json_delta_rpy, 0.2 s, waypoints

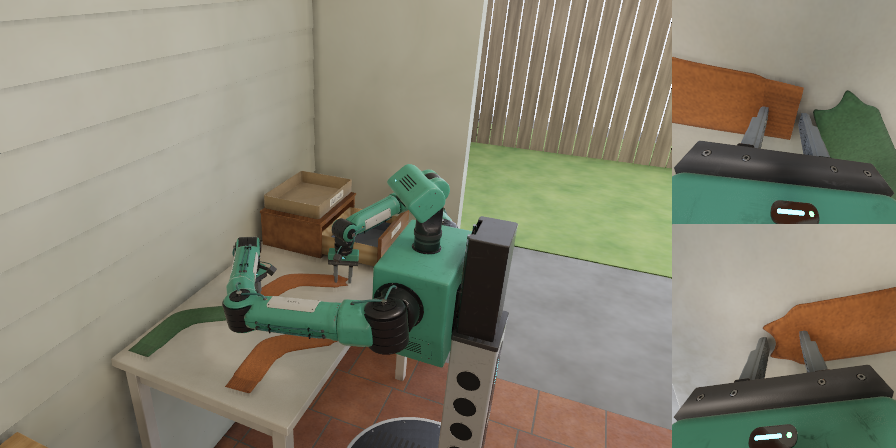R 429 -282 14, 2 0 -100, 94 35 1, 41. L 662 -26 14, 0 -1 -100, 21 98 -1, 41. Base. Camera -262 1246 1067, 38 -81 -44, -90 -43 1

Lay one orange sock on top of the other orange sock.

{"right": {"position": {"x": 6.6, "y": 2.6, "z": -4.2}, "rotation": {"roll": 0.1, "pitch": 0.8, "yaw": 0.0}, "grip": 0.03}, "left": {"position": {"x": -1.3, "y": -6.5, "z": -4.8}, "rotation": {"roll": 0.9, "pitch": 0.6, "yaw": 0.0}, "grip": 0.04}, "base": {"forward": 0.1, "left": 0.0, "turn_left": 0.0}}
